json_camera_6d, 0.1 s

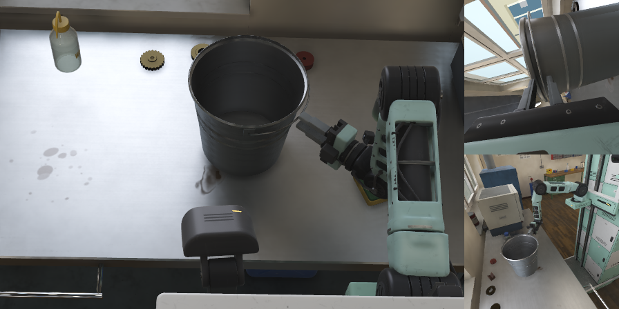R 163 -74 1760, -78 -55 30, -9 57 81, 22. Camera 1635, 5 -56 -82
{"arm": {"position": [0.163, -0.074, 1.760], "rotation": [0.625, -0.603, 0.497, -0.093, 0.574, 0.813], "gripper": 0.022}}

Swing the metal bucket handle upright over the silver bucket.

{"arm": {"position": [0.158, -0.079, 1.762], "rotation": [0.621, -0.604, 0.499, -0.109, 0.564, 0.818], "gripper": 0.022}}
